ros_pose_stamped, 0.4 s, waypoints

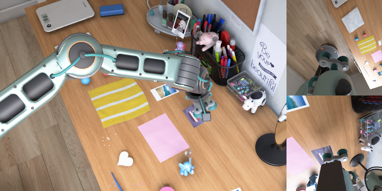R 565 -688 810, 20 -20 -96, 66 -69 29, 0. L 556 -32 1124, 0 0 -100, 0 -100 0, 40. Camera -65 -769 1707, 55 25 -79, 33 -94 -7
right_pose: {position: {x: 0.5651, y: -0.6881, z: 0.8099}, orientation: {x: 0.917, y: 0.370, z: 0.057, w: 0.134}}
right_gripper: {position: 0.0000}
left_pose: {position: {x: 0.5558, y: -0.0319, z: 1.1244}, orientation: {x: -1.000, y: 0.000, z: 0.000, w: 0.001}}
left_gripper: {position: 0.0400}

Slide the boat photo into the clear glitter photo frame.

right_pose: {position: {x: 0.6251, y: -0.6240, z: 0.8526}, orientation: {x: 0.872, y: 0.311, z: 0.126, w: 0.357}}
left_pose: {position: {x: 0.5558, y: -0.0312, z: 1.1244}, orientation: {x: -1.000, y: 0.000, z: 0.000, w: 0.000}}
